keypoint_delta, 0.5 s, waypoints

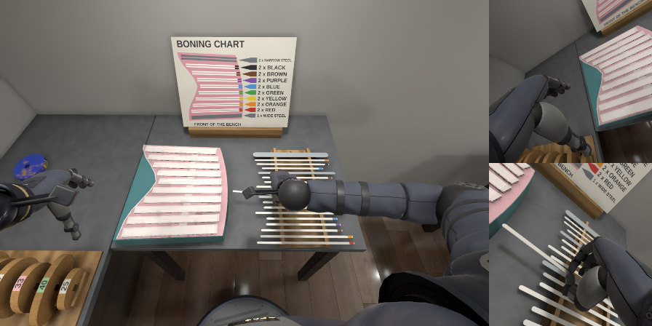R 95 650 355, -1 100 0, 0 0 100, 0, tips 17 38 106, 19 55 108, 7 44 71, -10 40 63, -21 40 57. L -338 436 211, 0 100 0, 22 0 -98, 96, tips 15 12 123, 21 -106 124, 4 -106 125, -13 -107 122, -28 -104 102. Base. Head -13 53. Camera 1469, 0 80 60, 100 0 0

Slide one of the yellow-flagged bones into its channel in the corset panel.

R495501495503501506501500506t500501500i500499499m500500500r500500500l500500500 L500500500 B500500500 E501500
